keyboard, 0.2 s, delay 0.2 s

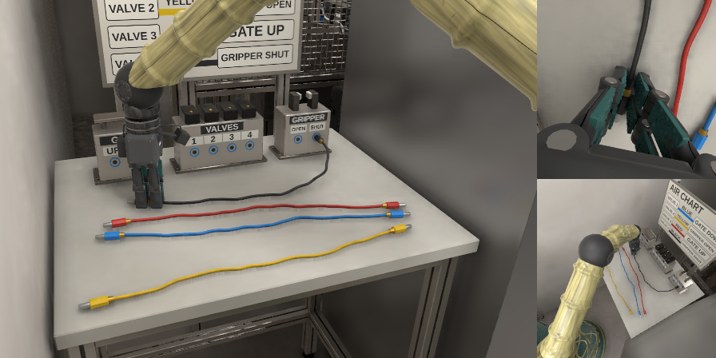R -226 494 874, 0 100 0, 3 0 -100, 13. Base. Camera 511, 1 45 89, 100 -3 0

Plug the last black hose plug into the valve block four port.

> d13 r8 w5 e2 x6
